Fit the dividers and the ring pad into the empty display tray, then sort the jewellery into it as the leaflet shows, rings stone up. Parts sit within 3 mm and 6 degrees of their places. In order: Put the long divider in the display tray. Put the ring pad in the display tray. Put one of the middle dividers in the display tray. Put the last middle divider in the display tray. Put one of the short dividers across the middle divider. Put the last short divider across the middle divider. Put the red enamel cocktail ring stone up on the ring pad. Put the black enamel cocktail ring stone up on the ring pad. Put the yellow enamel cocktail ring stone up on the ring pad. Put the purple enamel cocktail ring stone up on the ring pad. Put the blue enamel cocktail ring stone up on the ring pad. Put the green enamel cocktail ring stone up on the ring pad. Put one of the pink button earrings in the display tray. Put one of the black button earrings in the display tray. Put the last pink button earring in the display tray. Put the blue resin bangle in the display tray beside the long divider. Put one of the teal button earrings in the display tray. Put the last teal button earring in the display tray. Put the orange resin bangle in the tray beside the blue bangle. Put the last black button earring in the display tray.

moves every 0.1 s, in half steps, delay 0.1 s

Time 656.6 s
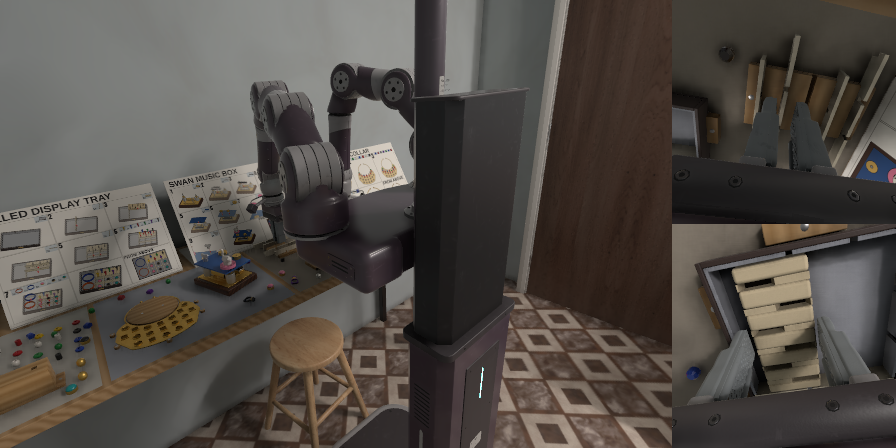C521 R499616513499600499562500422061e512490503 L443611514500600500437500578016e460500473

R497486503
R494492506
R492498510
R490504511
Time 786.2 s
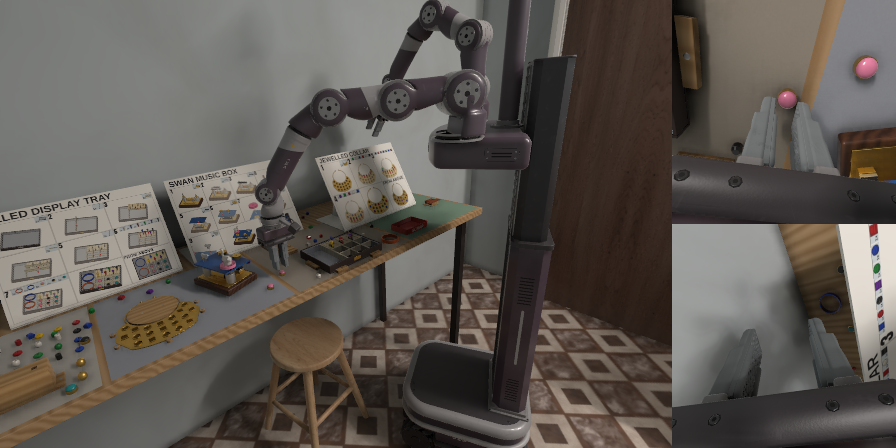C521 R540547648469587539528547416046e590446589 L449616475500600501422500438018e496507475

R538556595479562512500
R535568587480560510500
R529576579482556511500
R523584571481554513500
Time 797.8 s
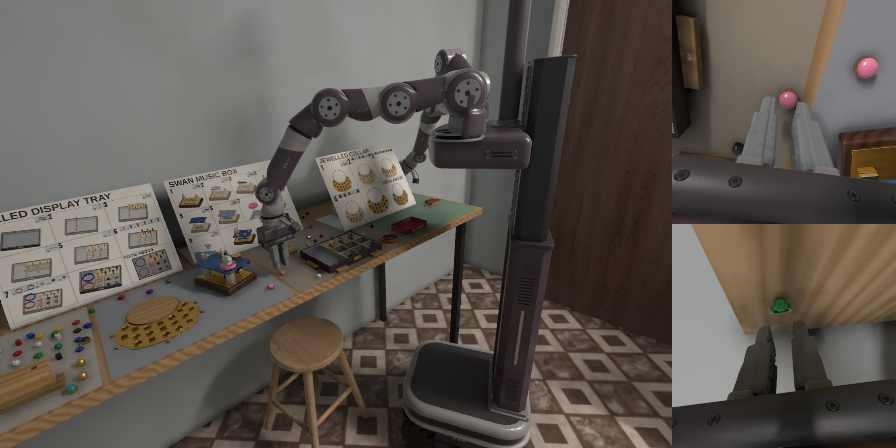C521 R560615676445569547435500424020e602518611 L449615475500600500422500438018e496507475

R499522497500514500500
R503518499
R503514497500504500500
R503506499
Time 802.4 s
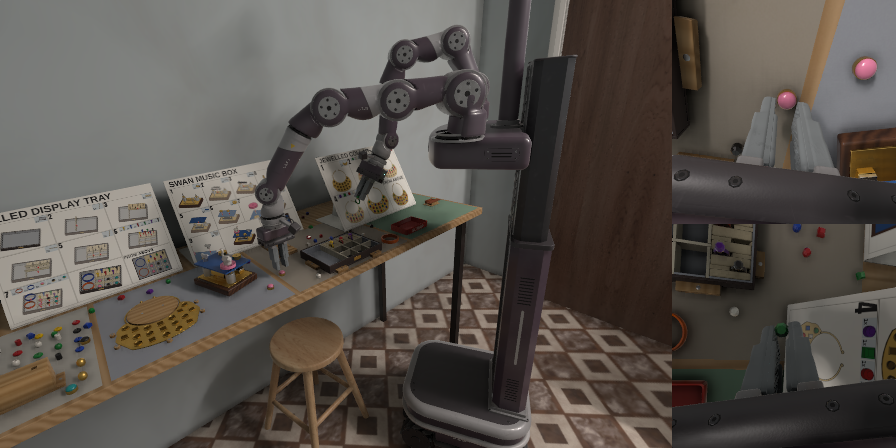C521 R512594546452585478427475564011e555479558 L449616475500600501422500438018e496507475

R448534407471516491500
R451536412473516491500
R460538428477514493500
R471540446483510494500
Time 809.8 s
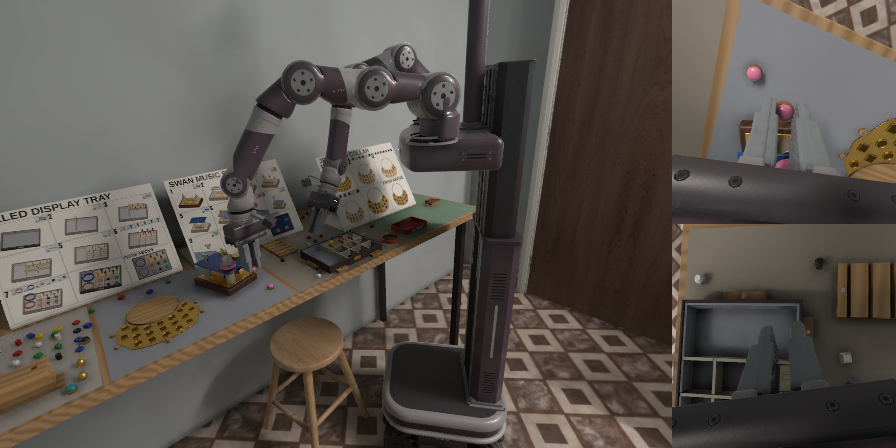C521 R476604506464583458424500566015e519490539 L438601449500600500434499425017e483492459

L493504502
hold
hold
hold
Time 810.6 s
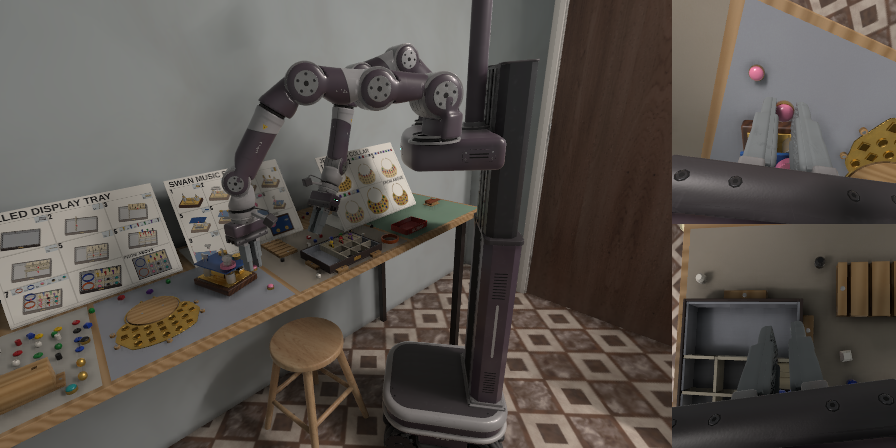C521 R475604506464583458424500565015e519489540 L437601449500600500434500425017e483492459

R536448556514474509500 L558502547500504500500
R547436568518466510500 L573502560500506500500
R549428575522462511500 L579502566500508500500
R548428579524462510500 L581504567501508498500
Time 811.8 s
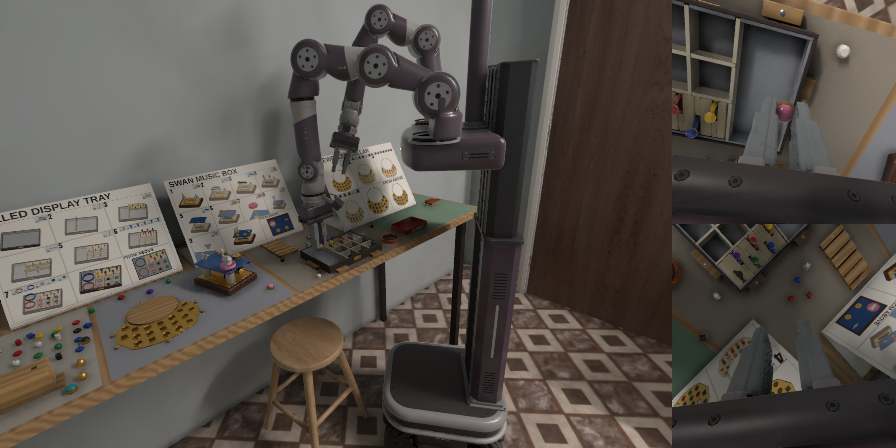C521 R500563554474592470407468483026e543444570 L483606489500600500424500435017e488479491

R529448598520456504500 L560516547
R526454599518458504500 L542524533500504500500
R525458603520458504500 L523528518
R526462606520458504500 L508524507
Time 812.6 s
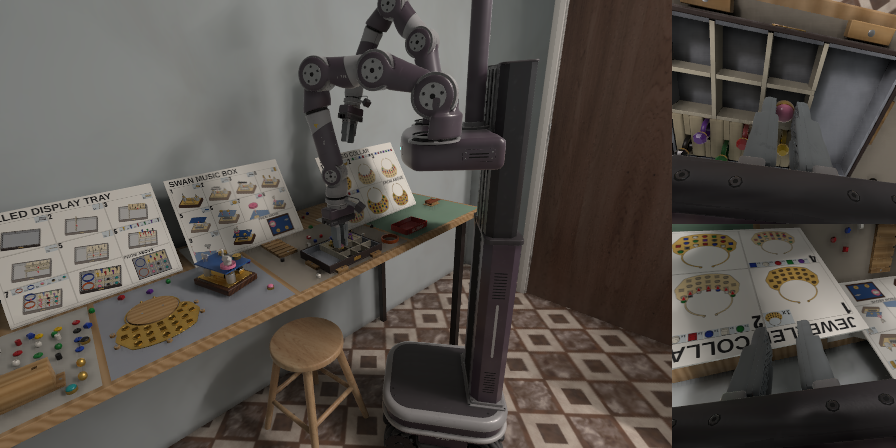C521 R510545598482596479439472426026e556435587 L494613499500600500422500438017e490487501

R526496612516460501500
R528506612515460501500
R530520609515458499500
R530536600517456499500
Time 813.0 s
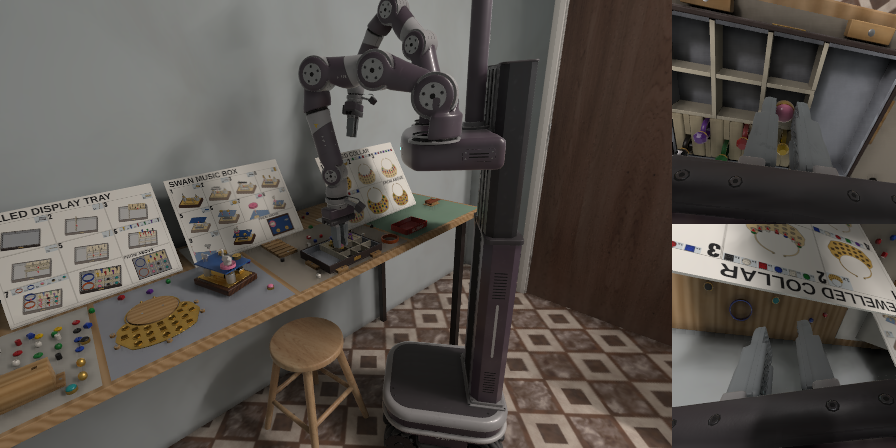C521 R516545622486597483465479409026e555439598 L494613499500600500422500438017e490487501

R529556585517454499500
R527572572515450499500
R524576550515444499500
R521572532516438497500
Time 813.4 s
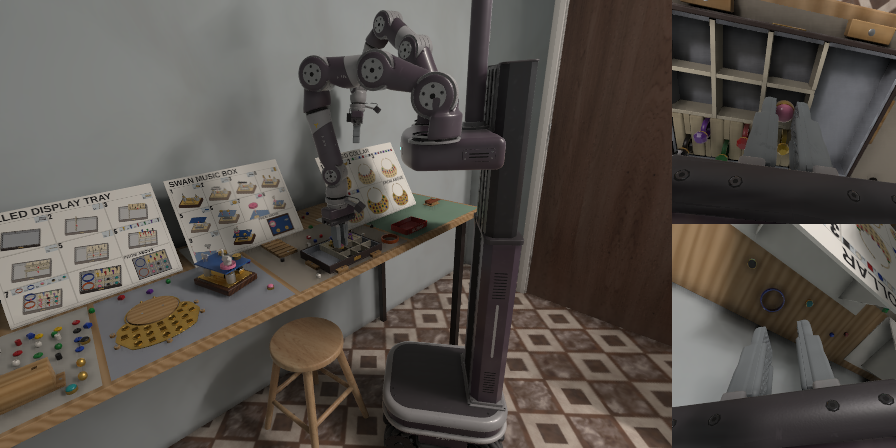C521 R521558640491599488500488401026e552449611 L494613499500600500422500438017e490487501

R515558518518430495500
R511546510518426495500
R509532505515438494500
R508524502512452496500
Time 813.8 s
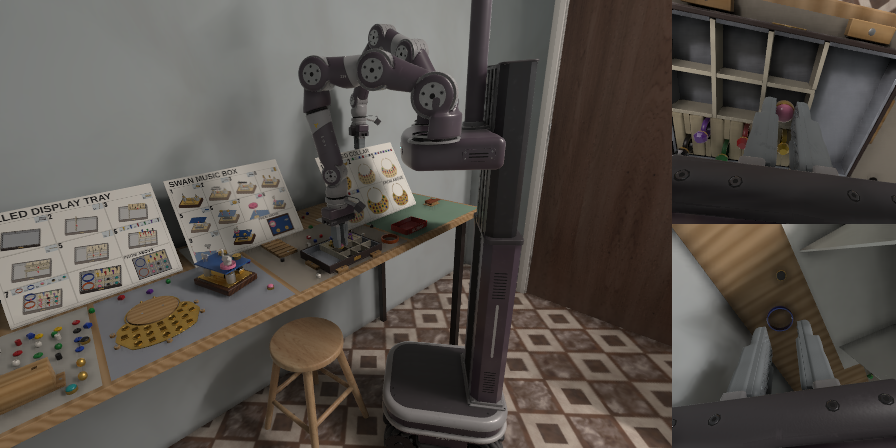C521 R524570644498600496548497413026e548456614 L494613499500600500422500438017e490487501

R504512501507474498500
hold
hold
hold
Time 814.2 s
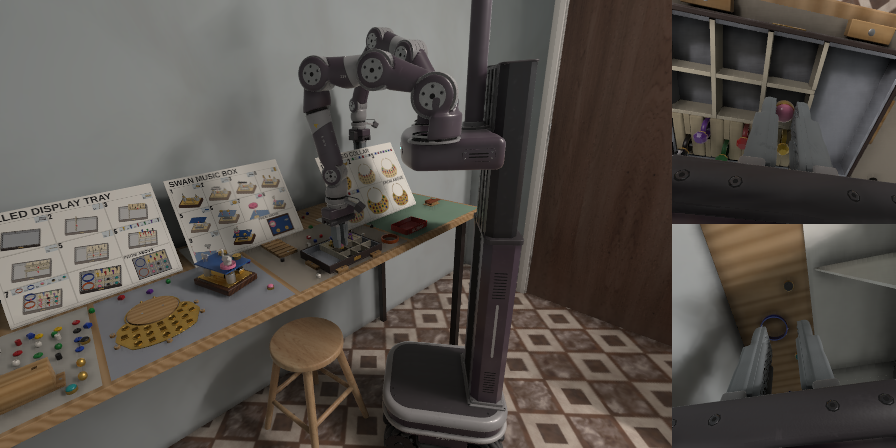C521 R524573644500600500562500422026e547457614 L494613499500600499422500438017e490487501

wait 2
R500496494 L499500496
hold
L499500496
hold
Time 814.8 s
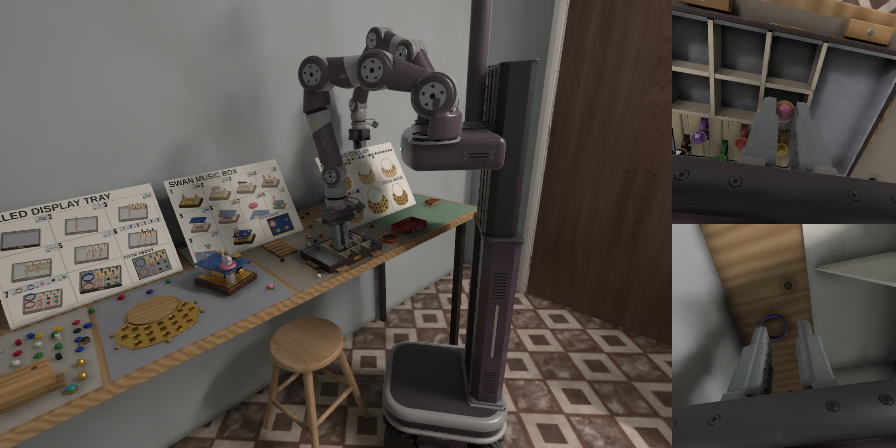C521 R524573644500600500562500422026e547456614 L494613499500600500422500438017e490487501

hold
L502506501502500501500
L501514503504500501500
L502516501
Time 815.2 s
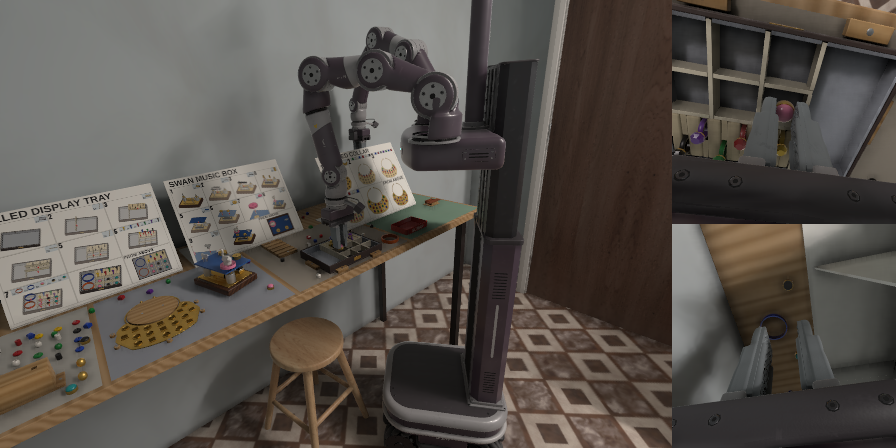C521 R524573644500600500562500422026e547456614 L494614499500600500422500438017e489488501

L503516499
L501516498
L501514498
L503508499
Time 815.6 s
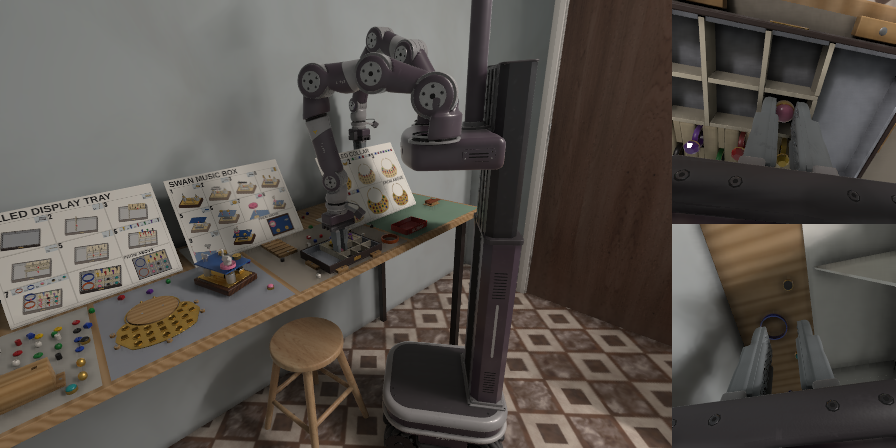C521 R524573644500600500562500422026e547456614 L494618499499600501422500438017e489492501

hold
hold
hold
L501500496500500500510
L501500496500500500504
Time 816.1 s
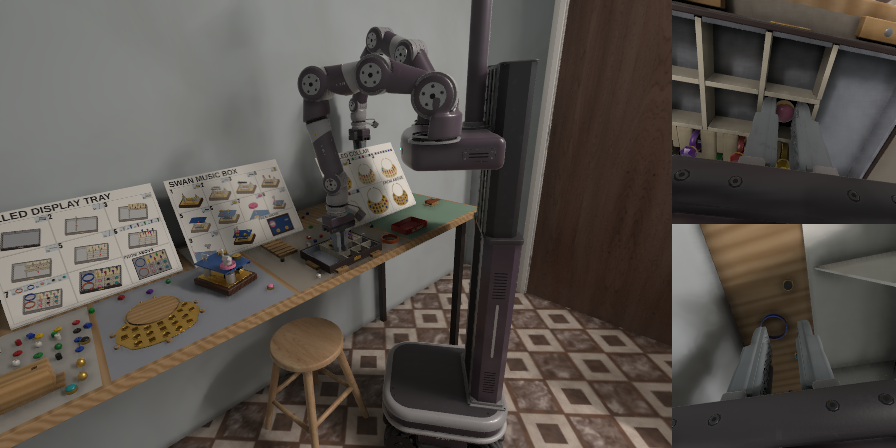C521 R524573644500600500562500422026e547456614 L494619499499600501422500438017e489493501

hold
hold
L501496498
L501492498
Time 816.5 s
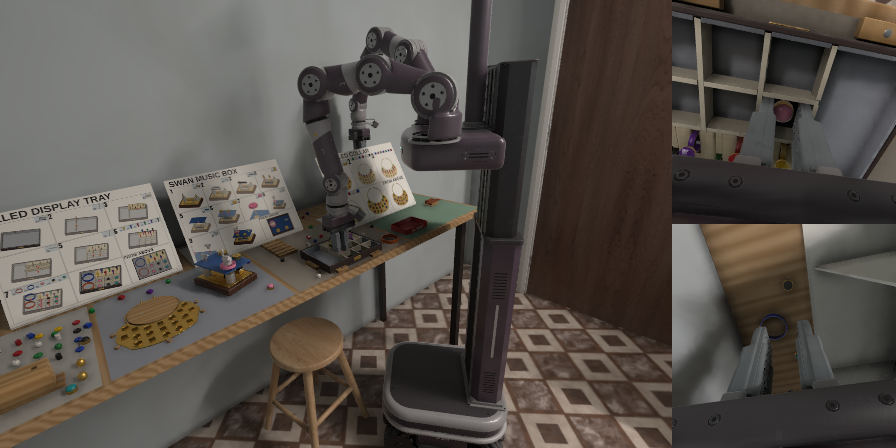C521 R524573644500600500562500422026e547456614 L494619499499600501422500438021e489493501

L501492498
hold
hold
hold
R501518496 L503496499500500500496
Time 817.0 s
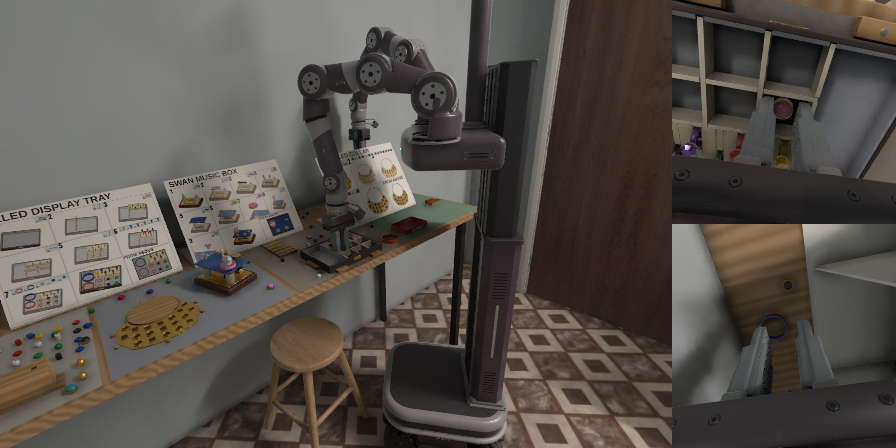C521 R524573644500600500562500422026e547456614 L494618499499600501422500438021e489492501

R501542496 L501492498
R503564497 L501482498
R503578499 L497472495
R503588497 L487464483498498493500
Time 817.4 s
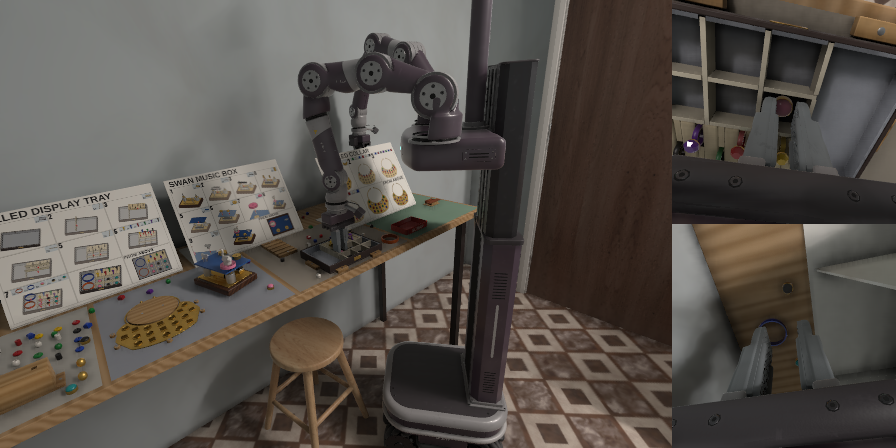C521 R524584644500600499562499422026e543466618 L494615499499600501422500438017e489488500

R502586494 L475462473497496489500
R502564494e482552523 L473474472497496489500e497480478
R502538494 L476492471495498490500
R503526497 L479498474497498491500
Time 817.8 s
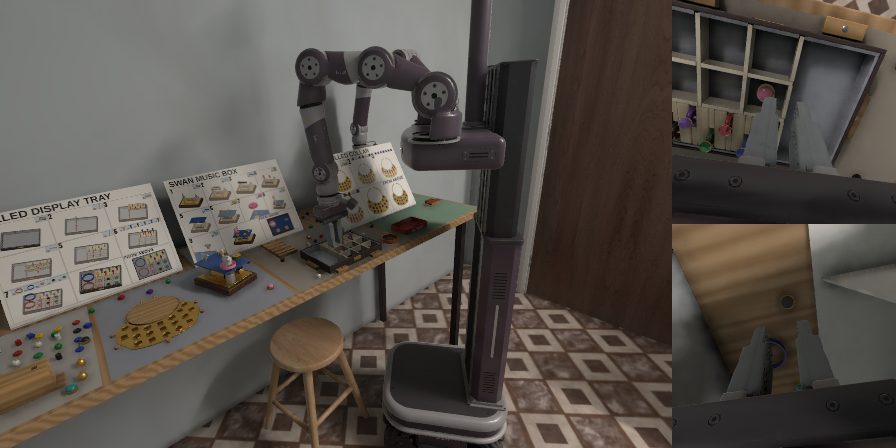C521 R525600643501600499562499422026e539478623 L489609494506600499423504436017e488483493

R503524497 L481498481499498489500
R503522499 L480496485501498490500
R503524497 L479498480499498491509
R503532497 L467498466499498489500
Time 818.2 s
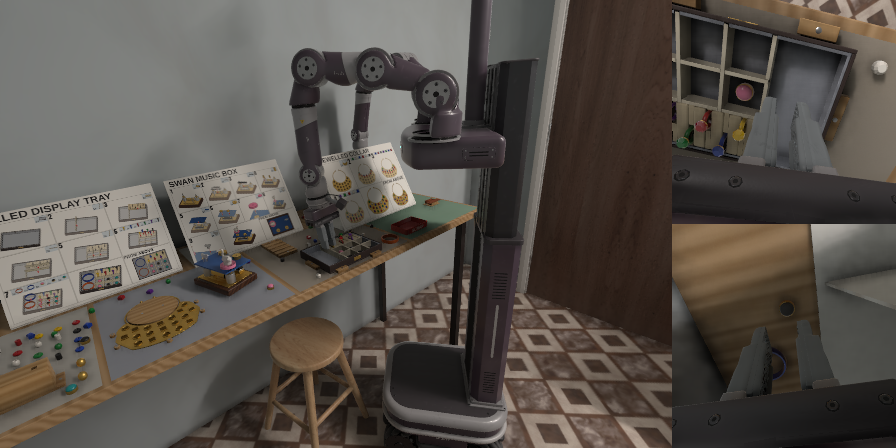C521 R525606643500600500562500422026e539483625 L484609490514599498425509435017e486484489

R504546495500500500492 L445498448501498485500
R502544494 L428500436501498490500
R502532494 L421502432504498501500
R503518497 L419502431504500512500
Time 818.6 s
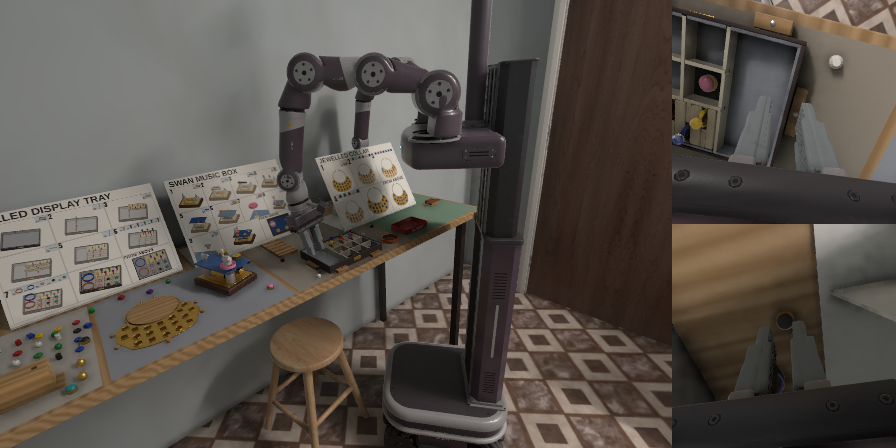C521 R525615642500600499562499422018e537491626 L471609479522598499427515434026e483488476

L419500431503502518500
L421500434501504521500
L418502435501506523500
R501498498 L428510443499506521500
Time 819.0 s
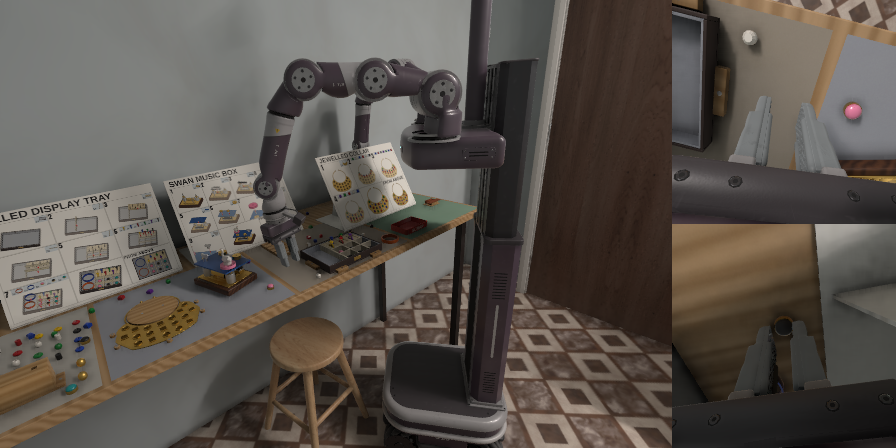C521 R525616642500600499562499422018e537492626 L454609464510600501424508436026e482492465

L445518457499504516492
L466524474499502510500
L487526489
L497518497499500504500
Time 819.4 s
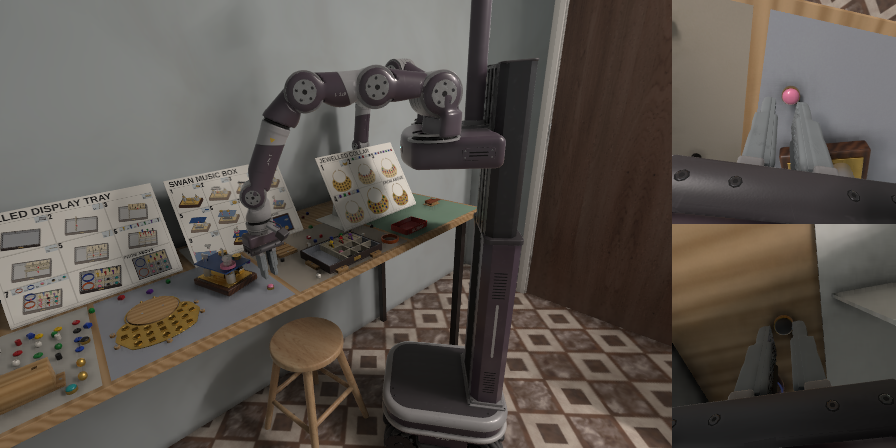C521 R525616642500600500562499422018e537492626 L444614456501600501422502437018e482500462

hold
L502500501
hold
hold
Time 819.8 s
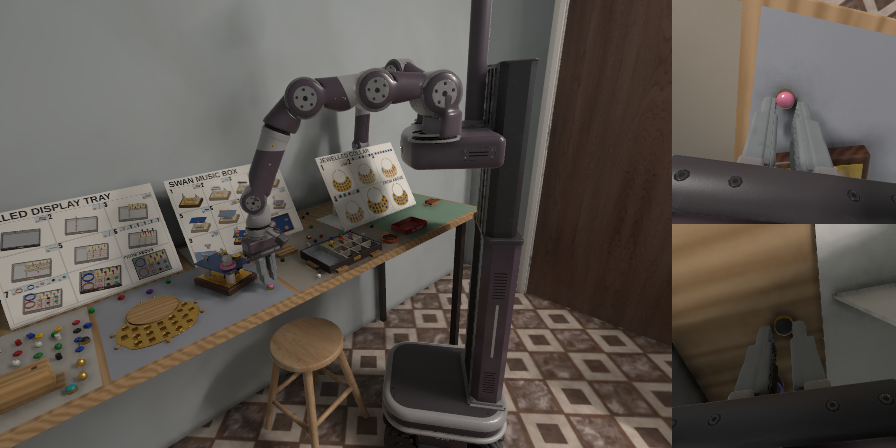C521 R525616642500600500562499422018e537492626 L444615456500600501422500437018e482500462

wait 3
R502500501
hold
L502498501
hold
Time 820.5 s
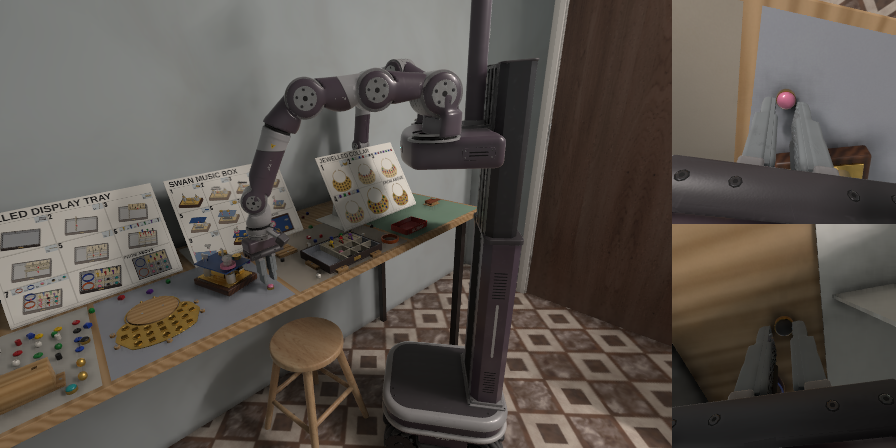C521 R525617642500600500562499422018e537492626 L444615456500600500422500437018e482500462

L503498499
hold
R503502499
R503508499501498503500
R503514499
R503516499
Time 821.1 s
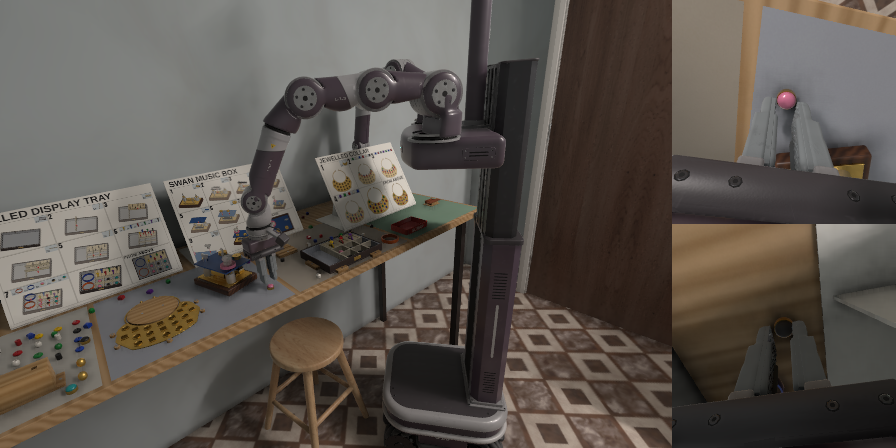C521 R525618642499600500563500422018e538494626 L444615456500600500422500437018e482500462

R503514499
R503510499
R502504501
hold
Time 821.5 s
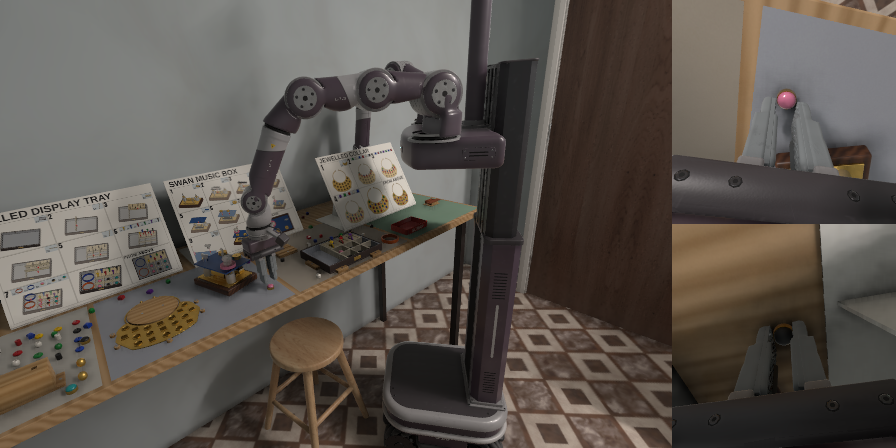C521 R525621642499600500563500422018e537496627 L444615456500600500422500437018e482500462

R503500499500500500482
hold
hold
hold
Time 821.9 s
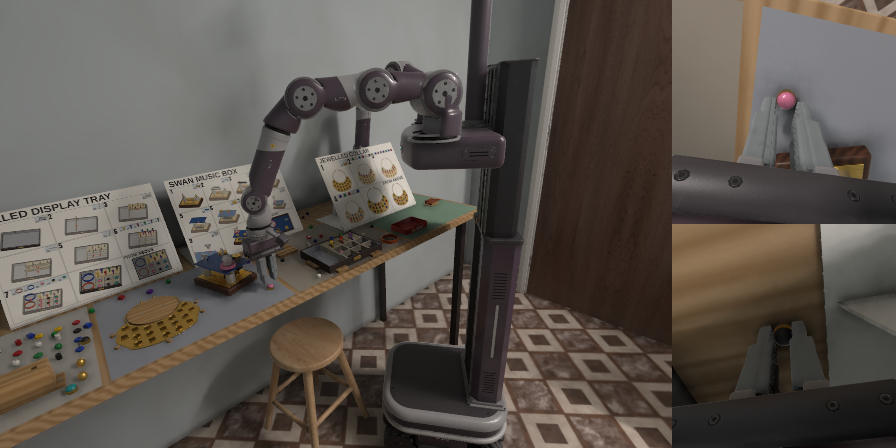C521 R526621642499600500563500422017e537496627 L444616456500600501422500437018e482500462

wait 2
L503502497
L504506495
L504512495
L503516497
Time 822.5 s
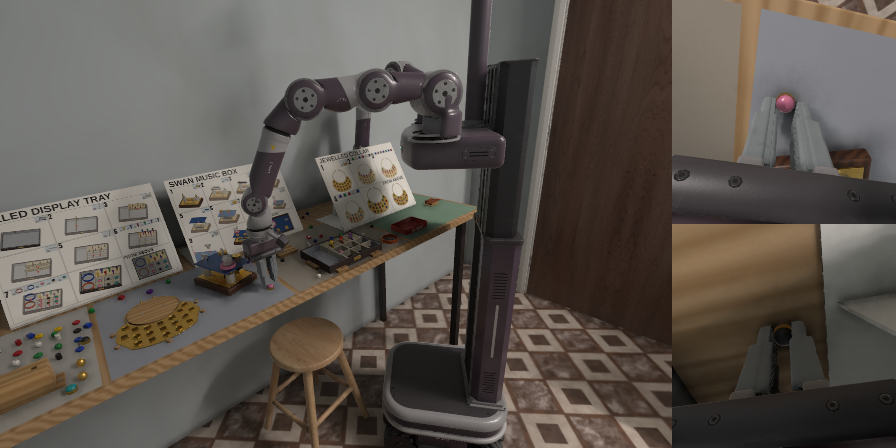C521 R526621642499600500563500422017e537496627 L444617455500600501422500437018e482502461

L503516497
L503510499
L503504499
hold
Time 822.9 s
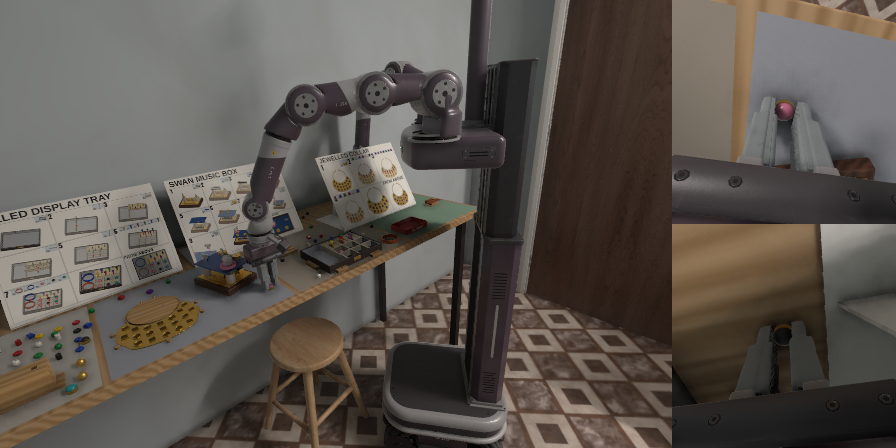C521 R526621642499600500563500422017e537496627 L444620455500600501422500437018e482504461

hold
L502500501500502500491
L502500501500502500491
L503500499500500500491
hold
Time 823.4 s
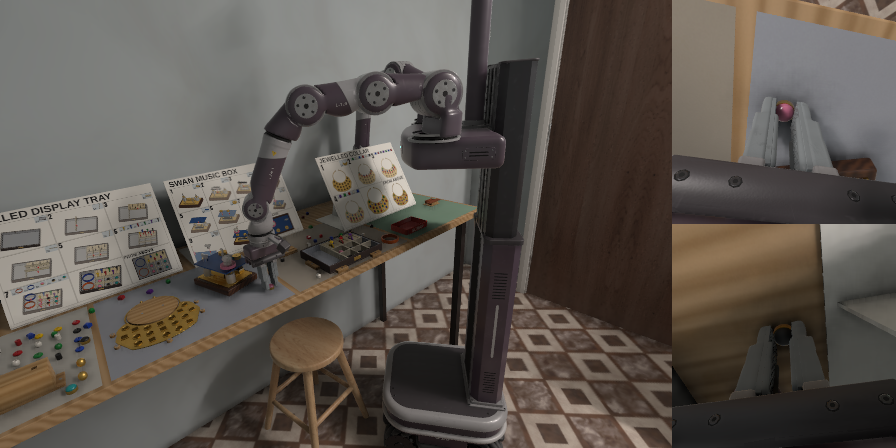C521 R526621642499600500563500422017e537496627 L444620455500600500422500438016e482504461

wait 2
R500478500500502500500 L502484501
R500450500500504500500 L502470501
R501422503500508500500 L501462498
R501402503500514500500 L503464497
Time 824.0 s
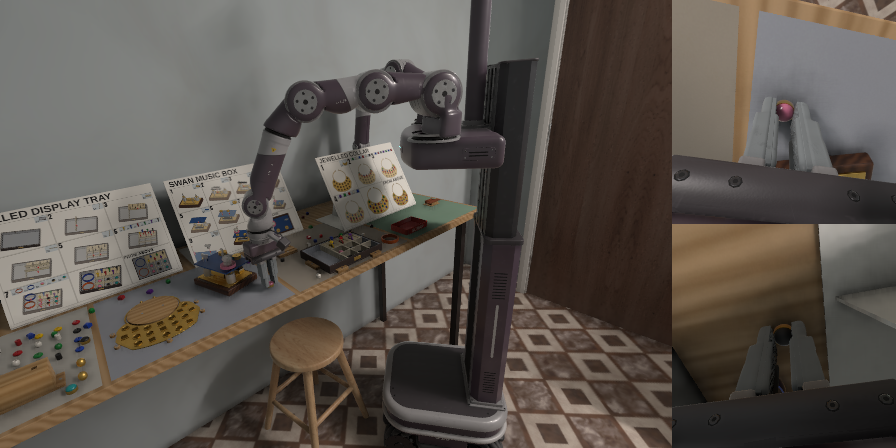C521 R525614643499600500561501421017e538487625 L444616455500600500422500438016e482499461

R499392504500520500500 L503476499
R497390503498522499500
R493390502498522499500
R492388499498522499500
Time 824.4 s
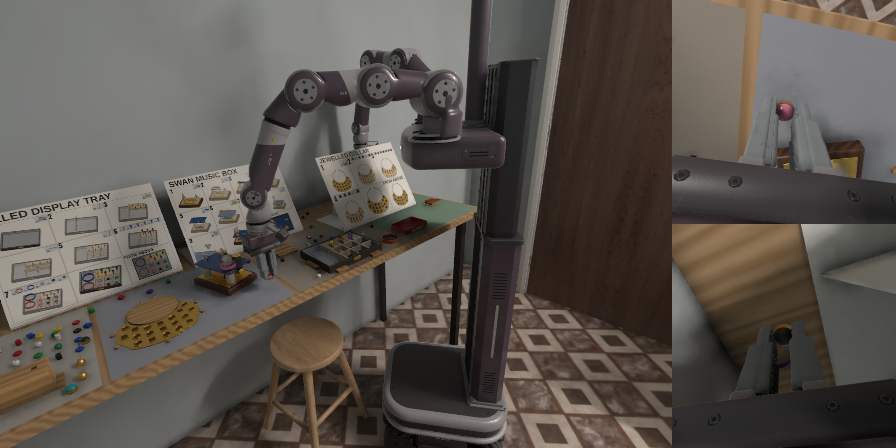C521 R525591644499600501549501413017e542467620 L444612455500600500422500438016e482497461

R494390494498522499500
R493392489498522499500
R490392478498522499500
R490398465498522499500
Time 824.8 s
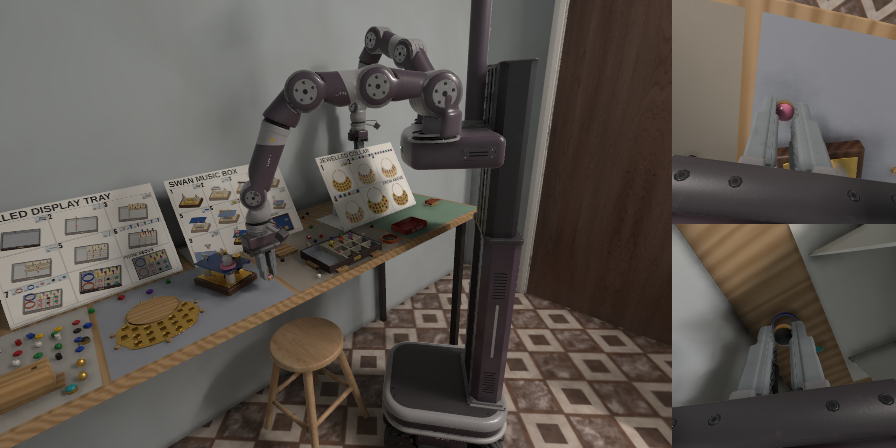C521 R523568642499600501534501406017e548450609 L444612455500600500422500438016e482497461

R492408447498524499500
R493420430498524499500
R495438414496524499500
R496456402496524501500
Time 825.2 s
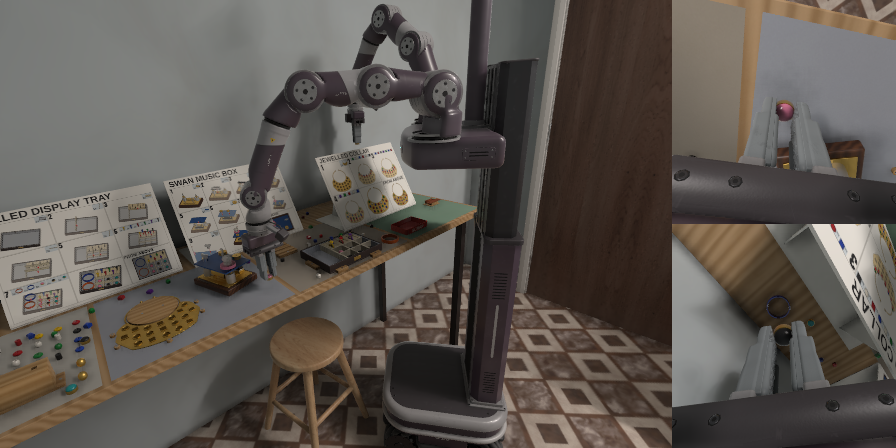C521 R520549630499600502517502401017e553438594 L444612455500600500422500438016e482497461

R496472396497522501500
R498486392497522501500
R496498389496522501500
R494506391496522501500
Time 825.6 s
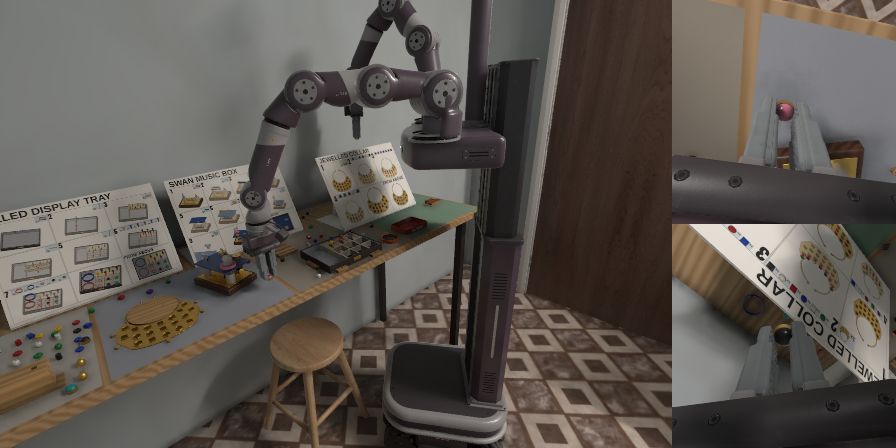C521 R519545608499600502500502400017e557433581 L444612455500600500422500438016e482497461

R494516391497522501500
R491522392497522501500
R489530393496522501500
R488536397496522501500
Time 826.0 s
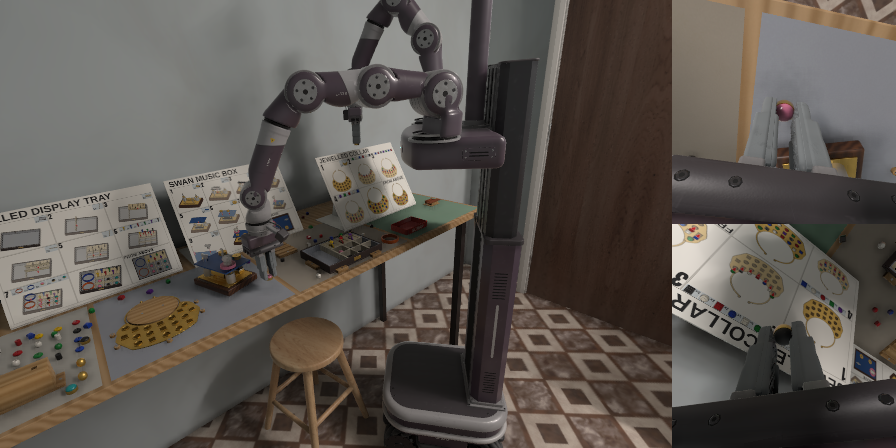C521 R517549585500600502484502401017e554433572 L444612455500600500422500438016e482497461

R487542399496524501500
R486546401496524501500
R488552403497522501500
R486556407497522503500
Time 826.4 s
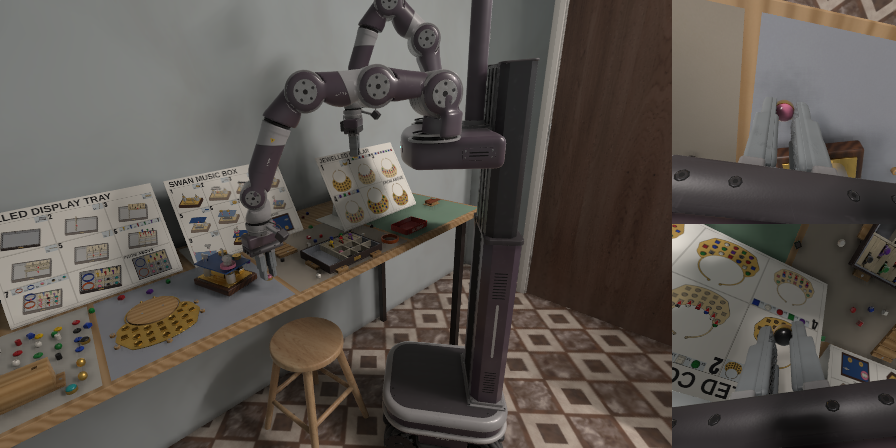C521 R514558563501600502467502406017e543439562 L444612455500600500422500438016e482497461

R486562409495524503500
R487564412496524501500 L502498501
R488566414497522501500
R488570414497522501500
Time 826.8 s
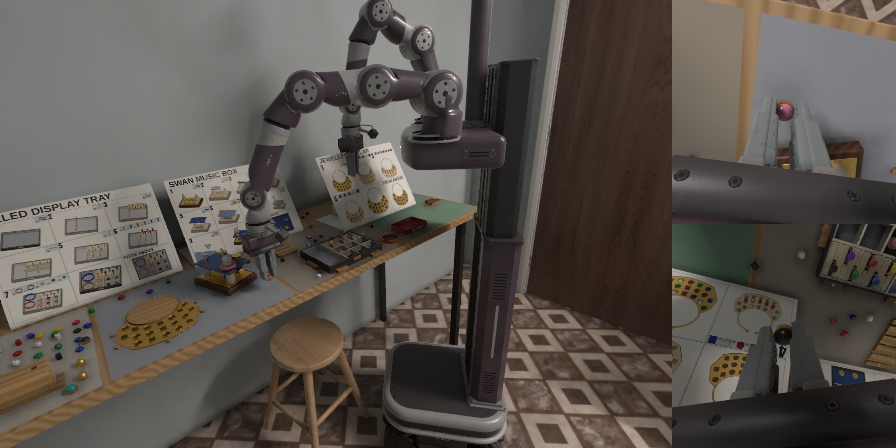C521 R511572544501600502451502413017e532450548 L444612455500600500422500438016e482497461

R490572417497524503500
R491574419497524503500
R490574421497524501500
R492574422496524501500
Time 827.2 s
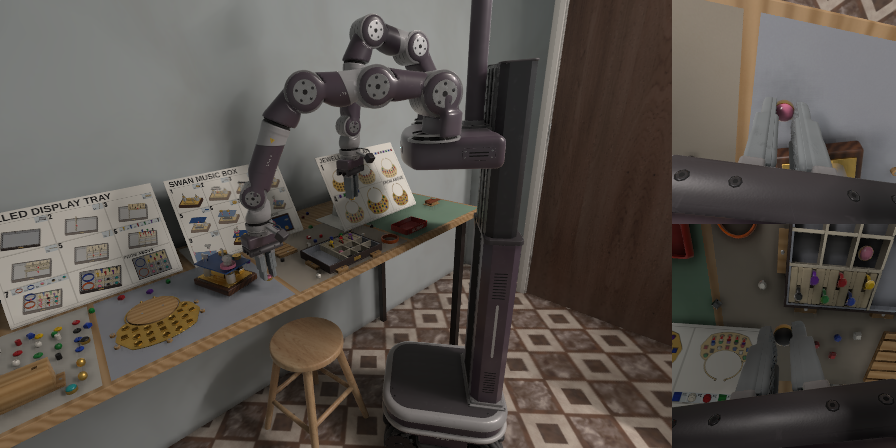C521 R508588527500600502437501422017e526465534 L444612455500600501422500438016e482497461

R494576422497522501500
R495576427497522501500
R495572439497518503500
R497566457497512503500
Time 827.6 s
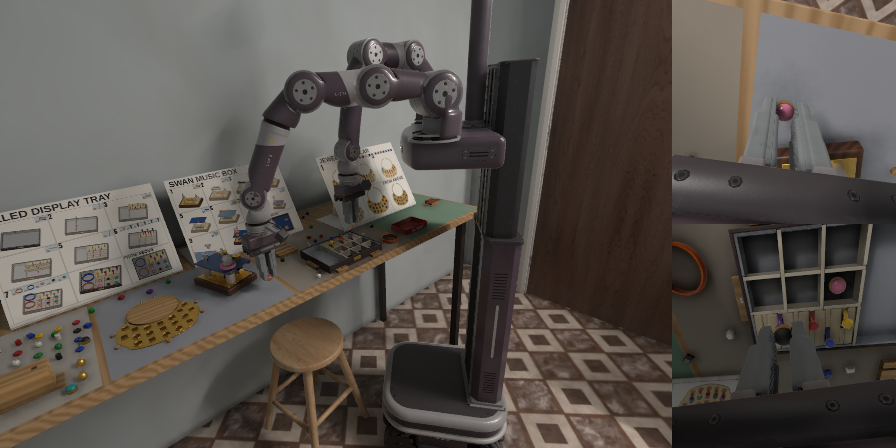C521 R506604511500600502425501434017e524482522 L444612455500600501422500438016e482497461

R499550477497508501500
R501534490
R501516498
hold
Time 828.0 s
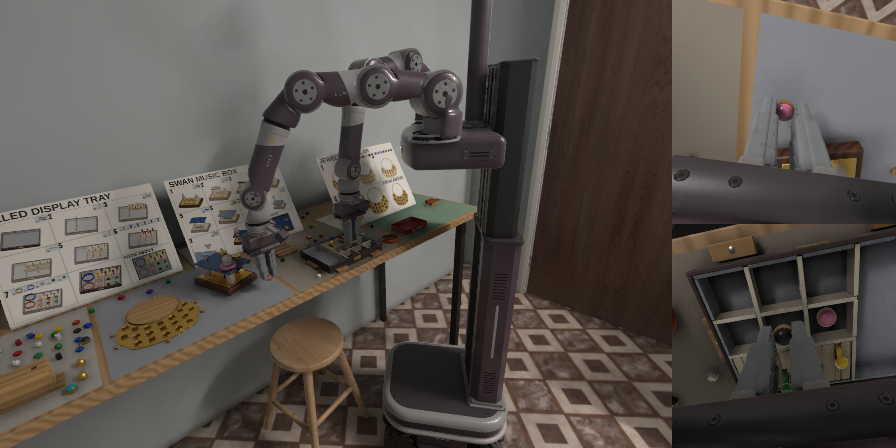C521 R505614506500600501422500438017e524490520 L444612455500600501422500438016e482497461

R502500501
hold
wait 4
R503498503 L503496503
hold
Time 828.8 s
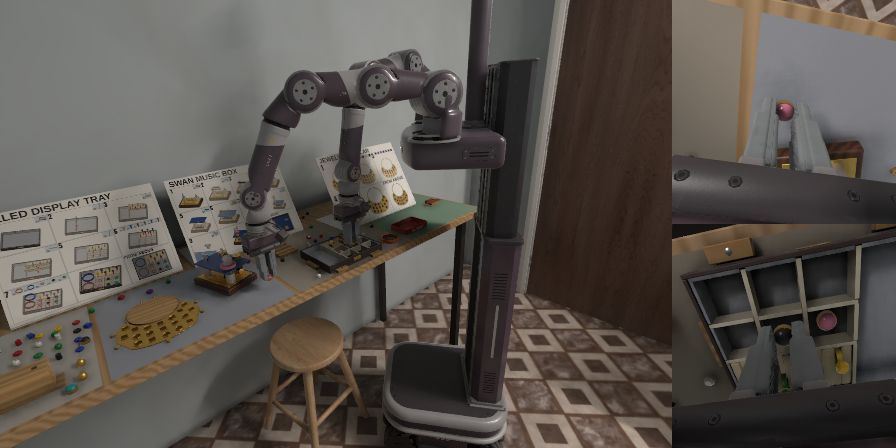C521 R505614506500600500422500438017e524491520 L444612455500600501422500438016e482497461

R503498503
hold
hold
R499506502
R497514503
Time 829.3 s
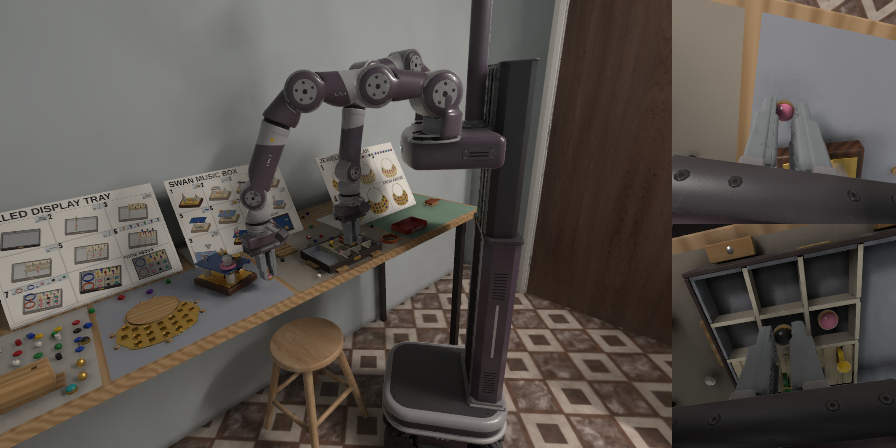C521 R505615506500600500422500438017e523491520 L444612455500600501422500438016e482497461

R499516504
R501514503
R504516501
R502514501
